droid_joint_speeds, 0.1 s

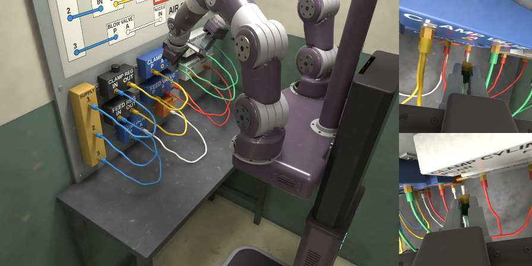R joints 18 14 28 92 48 37 -51, 523 -234 1136, 41 33 -85, 1 -93 -36, 13. L joints -24 12 38 80 21 22 12, 522 -52 1137, 40 -32 -86, 1 -93 36, 13. Torso joints 821. Base. Camera -219 857 1693, 45 -67 -59, -81 -58 3

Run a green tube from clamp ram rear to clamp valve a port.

[-0.02, 0.10, -0.02, -0.09, -0.01, -0.01, 0.03, 1.00, 0.01, 0.11, -0.03, -0.11, -0.01, 0.02, 0.00, 1.00, 0.000, 0.000, 0.000, 0.00]
